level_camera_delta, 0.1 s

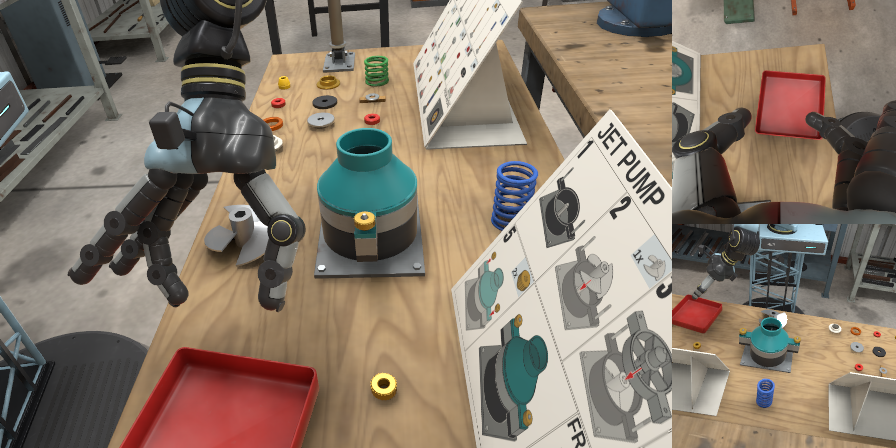R -149 350 361, -8 81 -58, -98 5 19, 75, tips 0 -57 176, 30 125 157, 0 41 178, -30 125 157. Base. Camera 536, -6 62 78, 100 9 0

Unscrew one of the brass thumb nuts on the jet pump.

R526501532514511494483t500510500i500500500m500492500r500500500
